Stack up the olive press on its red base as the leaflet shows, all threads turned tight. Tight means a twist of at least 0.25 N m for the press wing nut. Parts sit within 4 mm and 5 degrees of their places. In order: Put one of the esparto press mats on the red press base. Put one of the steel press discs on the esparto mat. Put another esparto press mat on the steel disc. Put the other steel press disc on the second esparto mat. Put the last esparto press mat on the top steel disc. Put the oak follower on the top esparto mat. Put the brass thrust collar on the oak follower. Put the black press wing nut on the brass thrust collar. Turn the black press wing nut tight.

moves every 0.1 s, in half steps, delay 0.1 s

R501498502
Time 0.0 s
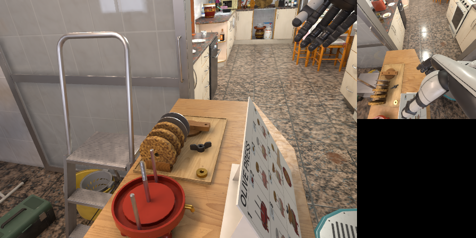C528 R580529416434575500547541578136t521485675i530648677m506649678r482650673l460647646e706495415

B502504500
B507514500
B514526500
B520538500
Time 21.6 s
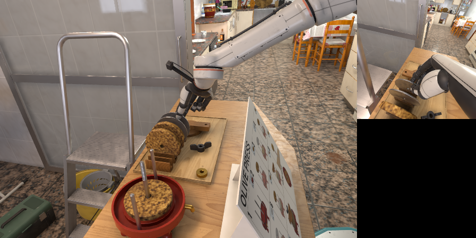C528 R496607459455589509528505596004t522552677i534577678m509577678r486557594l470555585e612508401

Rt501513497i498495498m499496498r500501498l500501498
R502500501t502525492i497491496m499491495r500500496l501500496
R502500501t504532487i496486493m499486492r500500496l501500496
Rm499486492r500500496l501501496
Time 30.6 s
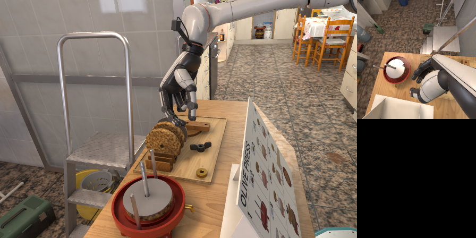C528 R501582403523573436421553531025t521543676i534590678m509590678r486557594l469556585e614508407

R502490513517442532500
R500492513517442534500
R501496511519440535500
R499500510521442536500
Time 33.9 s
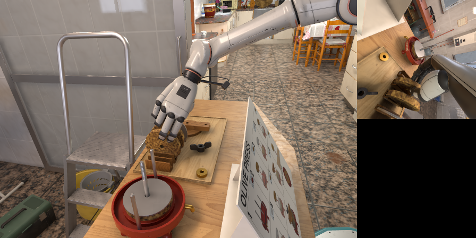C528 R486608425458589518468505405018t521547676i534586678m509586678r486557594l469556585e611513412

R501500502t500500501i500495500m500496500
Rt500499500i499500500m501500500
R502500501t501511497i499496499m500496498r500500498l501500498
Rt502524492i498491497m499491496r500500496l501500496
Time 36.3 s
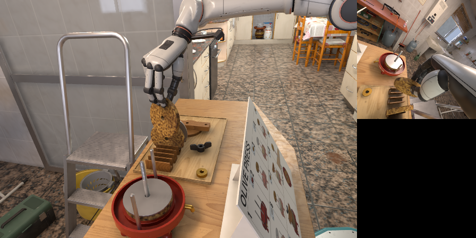C528 R485575423490599492426487434011t521550676i534582678m509582677r485561579l469560573e609516415

R496476493461544471500
R498482493461544471500
R500484494461544469500
R498490491463542470500
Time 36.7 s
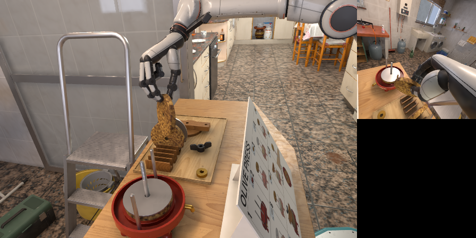C528 R485570420505593463406492466011t521550676i534582678m509582677r485561579l469560573e607522418

R500492487463544470500
R502498486463542470500
R502498486462542468500
R502502486462544468500
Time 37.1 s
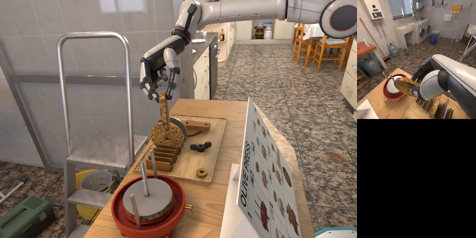C528 R485568415509576436401510498011t521550676i534582678m509582677r485561579l469560573e607522419

R503506482462544468500
R504508478464542468500
R504510478464540466500
R506512475462540466500
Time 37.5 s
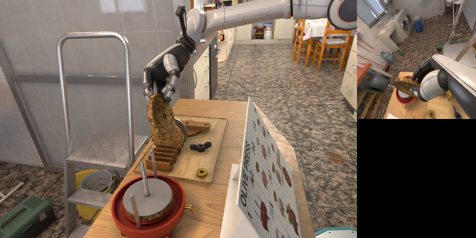C528 R484569410500552415411538523011t521550676i534582678m509582677r485561579l469560573e610516418

R506516473462542466500
R507516469462540466500
R508516467463538464500
R509522465465538464500
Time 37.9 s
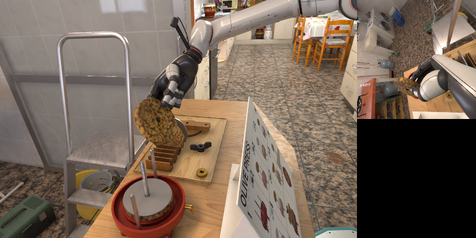C528 R484572403482527405434568532011t521550676i534582678m509582677r485561579l469560573e614511415

R508524461465540464500
R508524454463540464500
R507528448464538462500
R507534442464538462500
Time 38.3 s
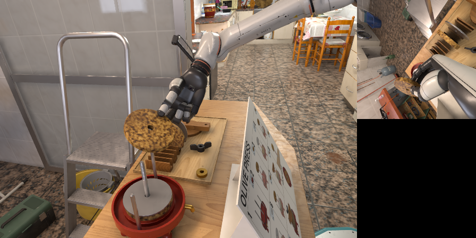C528 R484576394458509410466591525011t521550676i534582678m509582677r485561579l469560573e617505410

R507536435463538464500
R508536433466534467500
R506532439473528473500
R505518464486514485500
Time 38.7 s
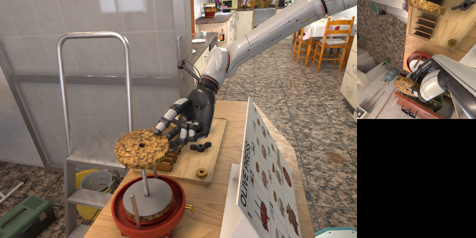C528 R483584380435500424495600505011t521550676i534582677m509582677r485561579l469560573e619502403

R503506489495504494500
hold
R503496503
hold
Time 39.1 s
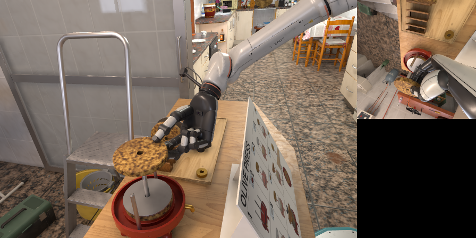C528 R483586378432500427500600500011t521550676i534582677m509582677r485561579l469560573e619501401

hold
hold
R501508502
R499518502
R499524502
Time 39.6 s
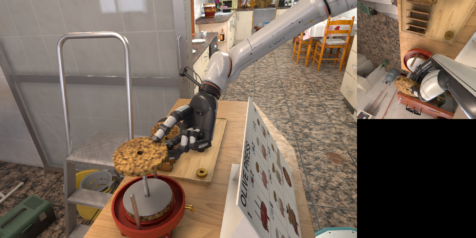C528 R483587378432501426500600501011t521550676i534582677m509582677r485561579l469560573e619502401

R501522502
R504522501
R504520501
R504510501
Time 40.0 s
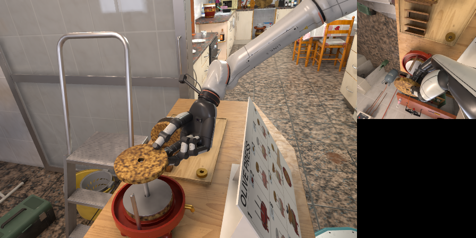C528 R483593378432500426500600500011t521550676i534582677m509582677r485561579l469560573e616504402

Rt504529489i497486495m499485493
hold
hold
R501502498506500494500t503522492i498489496m498489495
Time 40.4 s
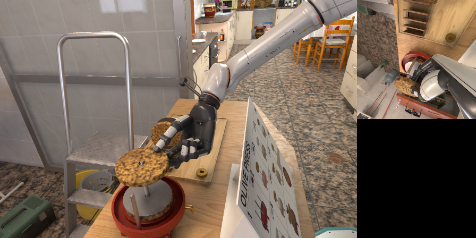C528 R483594378432500426500600500011t522550676i534582678m510582677r485561579l469560573e616505402

R499508496514500488500t501507498i499496499m499496499
R496512493520500481500t500499500i500501500m500501500
R497516491523500478500t500499500i500501500m501501500
R493516488526500477500t500498500i500501500m501502500
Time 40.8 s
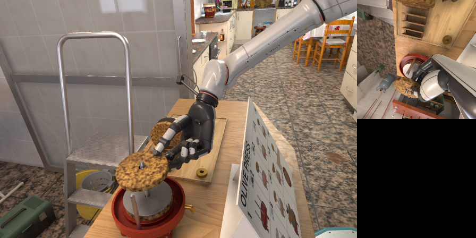C528 R483597378433513427509599510013t522549676i534583678m509583678r485561579l469560573e615505400

R493518489526500477500t500498500i500502500m500502500
R493520489526500477500t500495500i500506500m500506500r500499502l500499502
R494522492527502475500t500494500i500508499m500507499r500500505l500500504
R496520493526502477500t500496501i500507500m500505500r500497508l500498505
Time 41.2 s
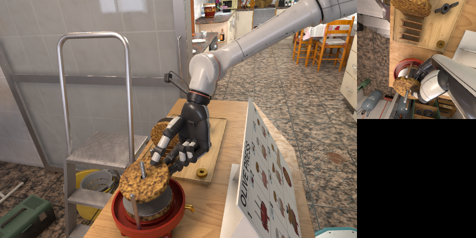C528 R482603376438538431526592528020t521546676i534587678m510587678r485561580l469560573e612507396

R497520495525500478500i500502500r500499504l502497508
R500518500520500483500r501496506l502496505
R505514504514502488500m499499500r500498507l501498504
R512510510509502492500r500498505l500500503
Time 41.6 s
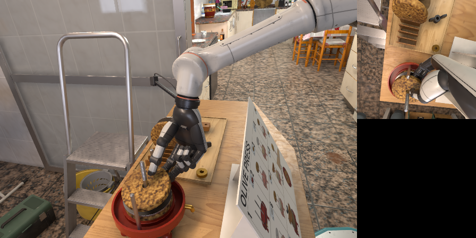C528 R481608375446559440540581544030t521541677i534592678m510592678r486558588l470556581e606514391

R516506515r500500503l500500502
R519504520r500501501l501500502
R519504518
R512502510
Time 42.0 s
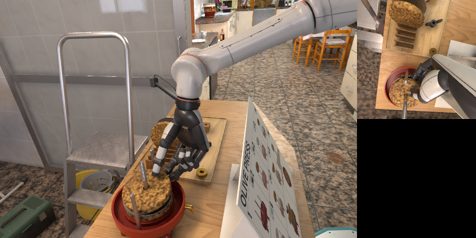C528 R484611378447563443543578546029t521541677i534592678m509592678r486557593l470555584e606514391

R505498504
hold
hold
R514478521511498499500t500506500i500496500m500495500
R526458544523496499500
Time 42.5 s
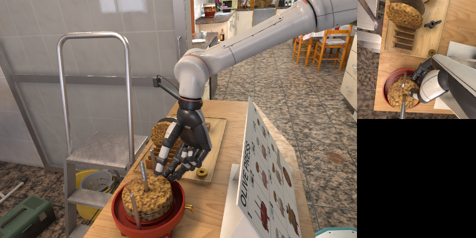C528 R485611380447563443543578546029t521541677i534592678m509592678r486557594l470555585e607513392

R531446562530496499500t500506500i500495500m500495500
R532450573532496497500t500501500i500499500m500499500
R532454581535496496500t501506498i499497499m500496498r500500499l500500499
R529460584535496496500t500501500i500498500m500498500r500500501l500500499
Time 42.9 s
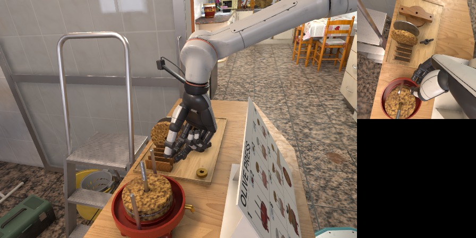C528 R491602392450574455542566562018t521548677i534587678m509586678r486557594l470555585e613506392

R526466587536494498500t500504499i500498500m500498500r500500499
R523470589536494498500t500509498i499496499m500496499r500501496l500501497
R521474590536494498500t500498500i500499500m500501500r500500501l500500501
R519482589536494498500r500500502
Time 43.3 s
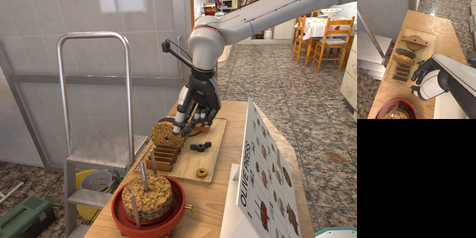C528 R497595412453584473539547579009t522553676i533584677m509583677r486557592l469556583e618501393

R515490588536494498500l501500502
R511498587536494498500l501500500
R505512585535492500500
R498524581534490500500
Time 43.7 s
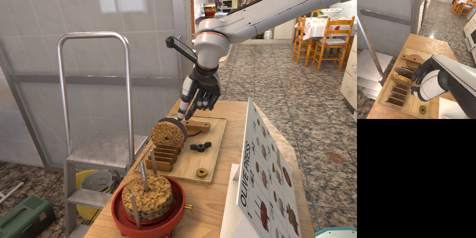C528 R500593432455589492534525590015t522549676i534584678m509585678r486557594l470556585e620500394

R492536562527492500500
R487538542520496502500
R492526520512498502500
hold
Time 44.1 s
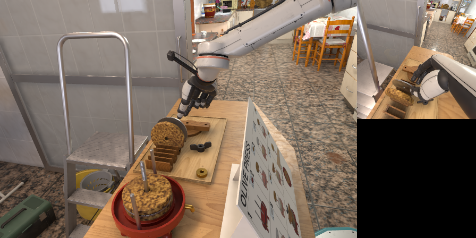C528 R498600447455589507528507596015t522548676i534584678m509585678r486557594l470556585e617503396

hold
hold
hold
hold
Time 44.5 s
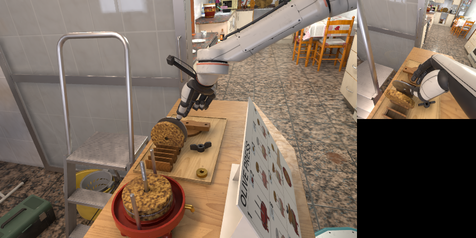C528 R497601448455589508528505596015t522548676i534584678m509585678r486557594l470556585e616504396

hold
R495512503
R486524504
R484528506
R488520507
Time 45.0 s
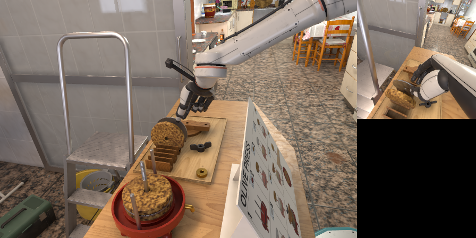C528 R496604448456589508528505596015t522548676i534584678m509585678r486557594l470556585e614506397

R494510505
hold
hold
hold
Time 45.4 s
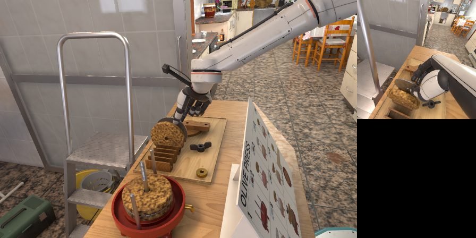C528 R493607449455589508528505596015t522548676i534584678m509585678r486557594l470556585e611508397

R502500501t500502500i500498500m500498500
Rt500504500i500496500m500496500
R502500501i500496500m500495500
R502500501t500504500i500496500m500495500
Rt500503500i500496500m500495500
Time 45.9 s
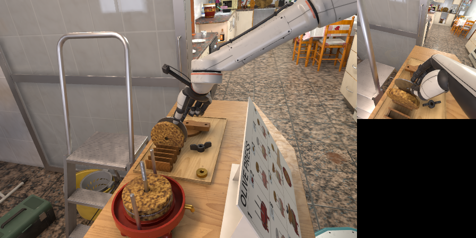C528 R493607449455589508528505596008t522552676i534581678m509581678r486557594l470556585e611508397

R502500501t500503500i500496500m500495500
R502500501t499503500i500495500m500495500
Rt499500500i499500500m500499500
R501500502t501512496i499496498m500496497r500500498l500500498
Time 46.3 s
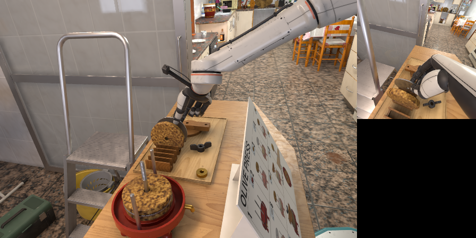C528 R493608449455589508528505596002t522553677i534576678m509576678r486557594l470556585e611509397

Rt503524491i498491496m499491494r500500496l500500496
R502500501t504531487i497486494m499486492r500500496l501500496
Rr500500496l501501496
R502494501m499486493r500500496l501501496
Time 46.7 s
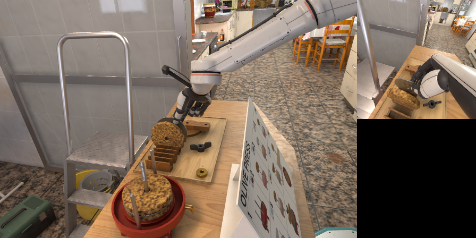C528 R493608449455589508528505596000t522556676i534576677m509576677r486557590l470556581e611509397

R502470501r500500496
R502440501r500501496l500501497
R502412501499500502500i497486494r500501496l500501497
R504400499495500503500
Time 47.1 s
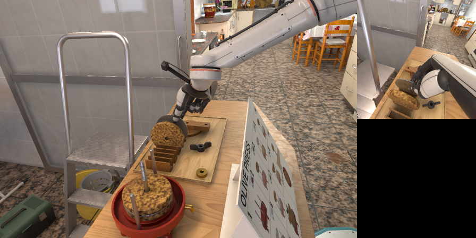C528 R493603449455589509528505596000t522556676i533576677m509575677r486557586l470557577e612507397

R504394499484500506500r499501496l500501497
R505392497472498508500
R503394490460498513500
R502406480451498517500r500502499l500501499
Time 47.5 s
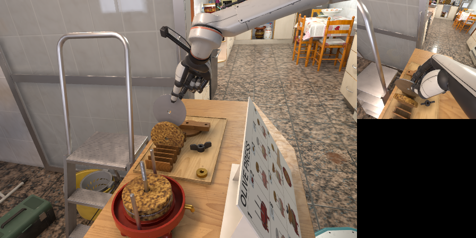C528 R493581448452588499528516595000t522556676i533576677m509575677r486558581l469558573e619501398

R499426468444496519500
R499444462442496518500
R497464453440496519500r499502499
R497478449440496519500
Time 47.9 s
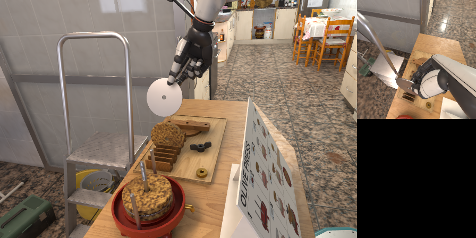C528 R492565439443575466523554581000t522556676i533576677m509575677r486560580l469559572e625497403

R498496445442498518500
R497508441442498518500
R495518434444496519500
R494526429446496519500
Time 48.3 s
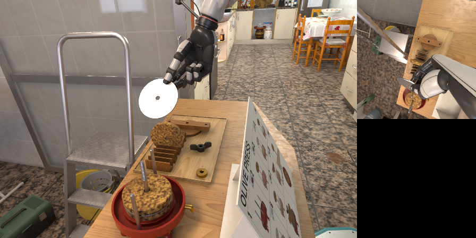C528 R490562425435546439513585551000t522556676i533576677m509575677r485561579l469560572e628496407

R494534425447498517500
R493542419449500516500
R493550414454500515500
R492556410459498513500
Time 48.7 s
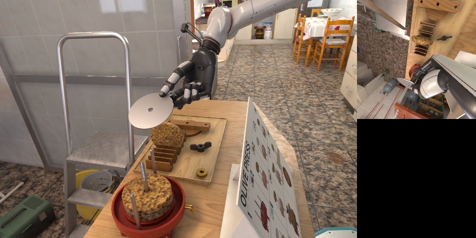C528 R487568407432511427500599515000t522556676i533576677m509575677r485561579l469560572e626498408

R492558408472498508500
R492554410484500506500
R493546419
R495540434
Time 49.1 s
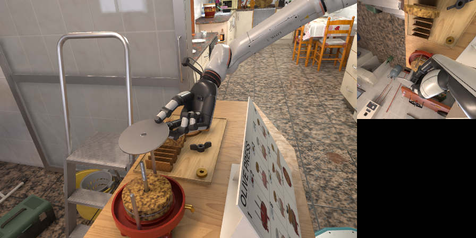C528 R484579387433490427493600494000t522555676i533576677m509575677r485561579l469560572e620501405

R499524462
R503508489
hold
hold
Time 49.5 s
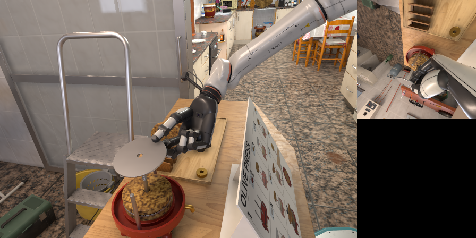C528 R483585377433490427493599493000t522555676i533576677m509575677r485561579l469560572e618503402

Rt503531487m499488494
hold
hold
R503510503
